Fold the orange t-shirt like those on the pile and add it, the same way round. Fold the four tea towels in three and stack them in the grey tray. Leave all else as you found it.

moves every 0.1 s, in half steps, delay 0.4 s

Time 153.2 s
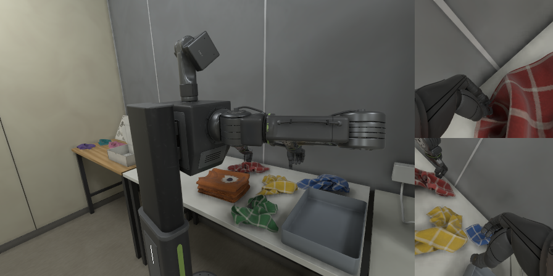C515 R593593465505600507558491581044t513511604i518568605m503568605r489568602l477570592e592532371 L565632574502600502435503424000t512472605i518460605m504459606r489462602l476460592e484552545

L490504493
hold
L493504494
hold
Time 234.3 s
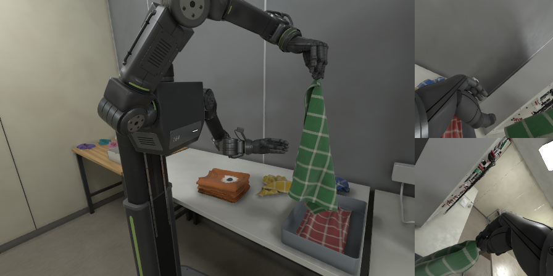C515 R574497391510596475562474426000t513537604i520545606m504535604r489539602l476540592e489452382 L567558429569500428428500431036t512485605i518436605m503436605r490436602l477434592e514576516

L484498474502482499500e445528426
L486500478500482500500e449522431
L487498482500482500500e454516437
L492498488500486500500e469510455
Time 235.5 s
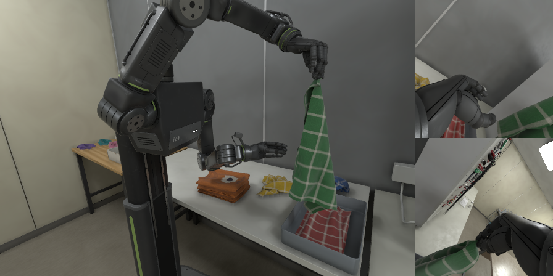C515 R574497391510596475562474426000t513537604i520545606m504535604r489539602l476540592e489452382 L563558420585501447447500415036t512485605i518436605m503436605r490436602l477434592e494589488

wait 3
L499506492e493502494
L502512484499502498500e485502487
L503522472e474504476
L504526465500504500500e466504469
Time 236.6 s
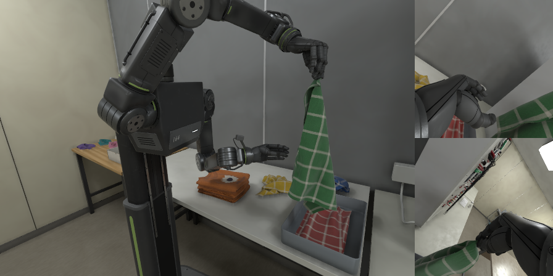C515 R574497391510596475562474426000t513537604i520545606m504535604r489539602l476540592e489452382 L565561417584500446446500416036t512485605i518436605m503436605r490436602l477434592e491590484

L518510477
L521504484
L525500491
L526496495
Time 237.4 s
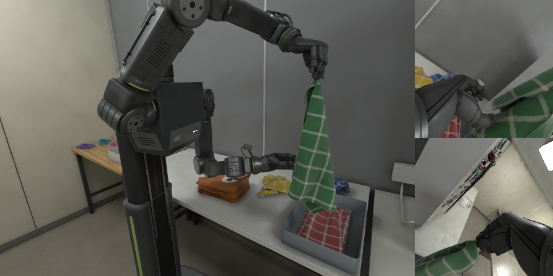C515 R574497391510596475562474426000t513537604i520545606m504535604r489539602l476540592e489452382 L571566409583500444444500417036t512485605i518436605m503436605r490436602l477434592e491590477

L516486502
L514484502
L512484503
L511484504
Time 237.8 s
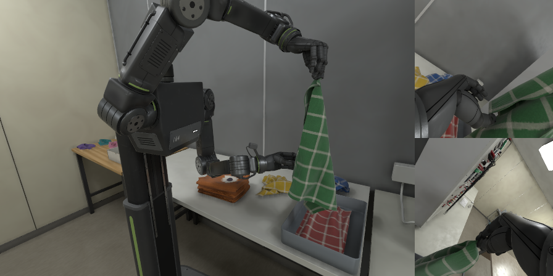C515 R574497391510596475562474426000t513537604i520545606m504535604r489539602l476540592e489452382 L575565409583500444444500417036t512485605i518436605m503436605r490436602l477434592e494590476

L509484505
L508486503
hold
hold
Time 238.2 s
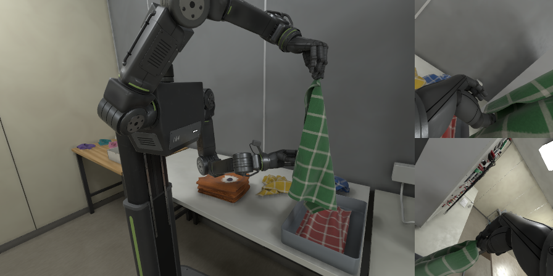C515 R574496391510596475562474426000t513537604i520545606m504535604r489539602l476540592e489452382 L577563409583500444444500417036t512485605i518436605m503436605r490436602l477434592e495590475

hold
hold
hold
hold
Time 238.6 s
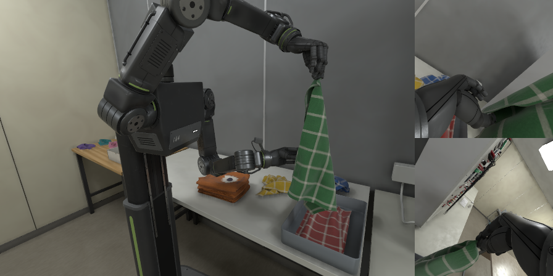C515 R574497391510596475562474426000t513537604i520545606m504535604r489539602l476540592e489452382 L579561410583500444444500417036t512485605i518436605m503436605r490436602l477434592e496590475

hold
L498496501t500496500i500503500m500504500r500504500l500502500
L498492501t500494500i500504500m500505500r500506500l500504500
L498490501i500505500m500505500
L497488499t500495500i500504500m500506500r500506500l500504500
L497488499t500496500i500504500m500505500r500506500l500504500
L496488500t500496500i500504500m500506500r500506500l500504500
L495490498t500496500i500504500m500506500r500506500l500505500
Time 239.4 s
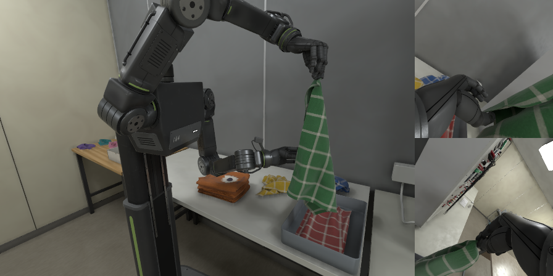C515 R574497391510596475562474426000t513537604i520545606m504535604r489539602l476540592e489452382 L579560410583500444444500417028t512480605i518440605m503441605r490441603l477438592e497590475

L494494496t500496500i500504500m500506500r500506500l500505500
L493496494t500495500i500504500m500506500r500506500l500506500
L492496492t500495500i500504500m500506500r500506499l500506500
L492496492t500495500i500504500m500506500r500506499l500506500
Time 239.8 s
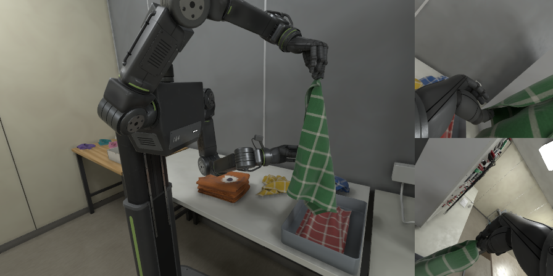C515 R574497391510596475562474426000t513537604i520545606m504535604r489539602l476540592e489452382 L579559410583500444444500417018t512476605i518444605m503447606r490447603l477442592e497590474

L492496492t500495500i500505500m500506500r500506500l500506500
Lt500495500i500505500m500506499r500505500l500506500
Lt500495500i500505500m500506499r500504500l500506500
Lt500494500i500505500l501506500
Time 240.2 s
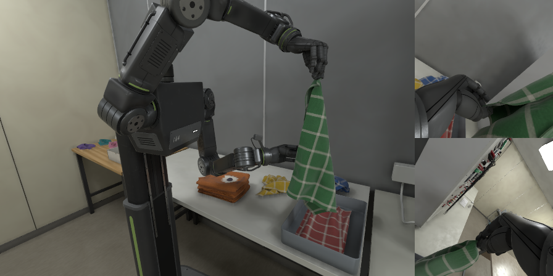C515 R574497391510596475562474426000t513537604i520545606m504535604r489539602l476540592e489452382 L578558409583500444444500417005t513470605i518450605m503455606r490456602l476450592e497590473

Lt500492499i500505499
Li500506499r500501500l501503499
Lt500495498i500506498
Li499507498
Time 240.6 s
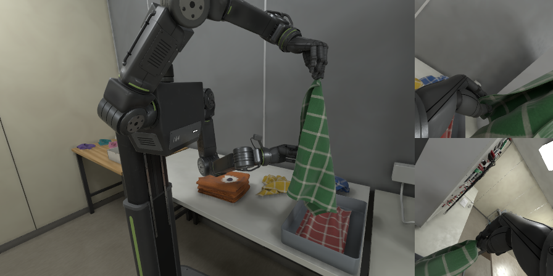C515 R574497391510596475562474426000t513537604i520545606m504535604r489539602l476540592e489452382 L577558408583500444444500417000t513467606i518455606m503459607r489461602l476457592e496590472

Lt501482494i499507497m501506497
Lt503470489i498512495m501508496
Lt505462482i498516492m502511494
hold
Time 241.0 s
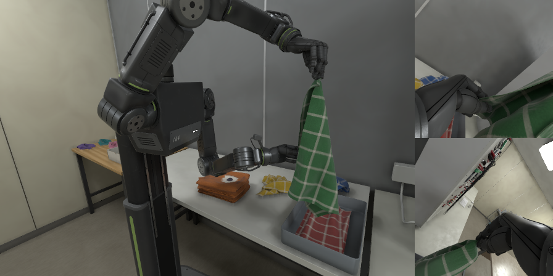C515 R574497391510596475562474426000t513537604i520545606m504535604r489539602l476540592e489452382 L577558408583500444444500417000t513468606i519457606m503459607r489462602l477460591e496590472

hold
hold
hold
hold
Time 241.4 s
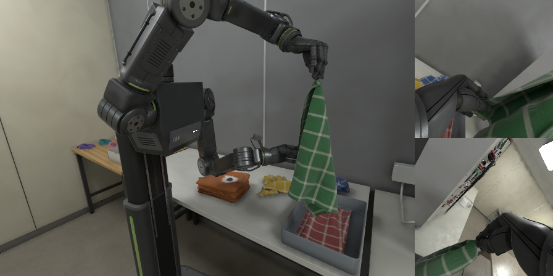C515 R574497391510596475562474426000t513537604i520545606m504535604r489539602l476540592e489452382 L577558408583500444444500417000t512463605i518455606m501460607r489462602l477460591e496590472

hold
hold
hold
hold
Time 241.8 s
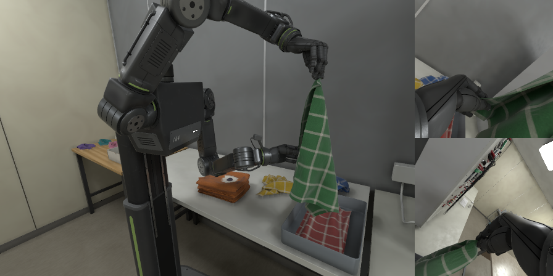C515 R574497391510596475562474426000t513537604i520545606m504535604r489539602l476540592e489452382 L577558408583500444444500417000t512463605i517455606m501460607r489462602l477460591e496590472

hold
R498500501 L504498505497512499500
R500500500502500499500 L511498510497526497500e525498557
R500502500502498499500 L515496515494536496500e546494584
R502502499 L519494518494540496500e554488596
R502504499 L522494519492542497500
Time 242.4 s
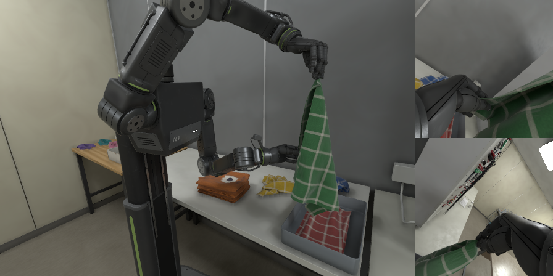C515 R574497391510596475562474426000t513537604i520545606m504535604r489539602l476540592e489452382 L577558408583500444444500417000t512463605i517455606m501460607r489462602l477460591e496590472

R501504497503498501500e509508485 L524492520495542498500
R500504496e510510483 L524492520495542498500
R502504495503498501500e510510483 L527490521494542496500e561458598
R504506494502498499500e509510485 L529488520494542496500e563450597
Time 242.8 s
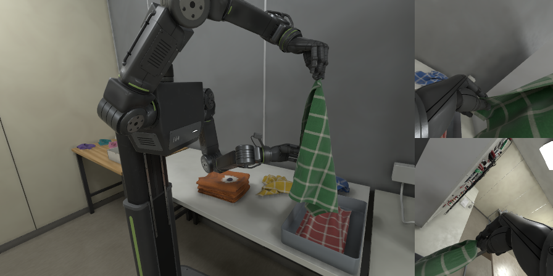C515 R575497391510596476562475426000t513537604i520545606m504535604r489539602l476540592e489452381 L580557410571497430430499429000t512463605i517455606m501459607r489462602l477460591e504589487

R503506497502496499500e509510485 L532488523494542496500e560444591
R503506497504496498500e508510483 L532486523494542496500
R503506497e508510483 L535486524492542497500
R504508494504496500500e511512484 L534484522492542497500
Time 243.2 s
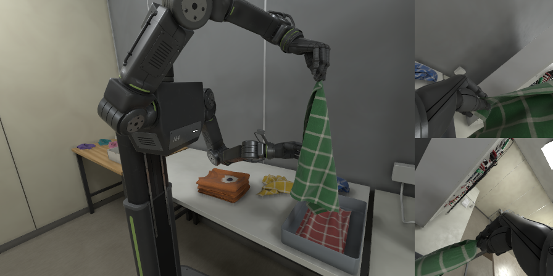C515 R576498390510597477563476426000t513537604i520545606m504535604r489539602l476540592e490453379 L583556412555494417417498445000t512462605i517454606m501459607r489462602l477460591e510585498

R504508494e512512484 L536482521495542498500e547440556
R506508493504496500500e512512484 L536480521495540498500e546440550
R506508493e512514484 L538480522495540498500e542446536
R506508493504496500500e512514482 L538480522494540496500
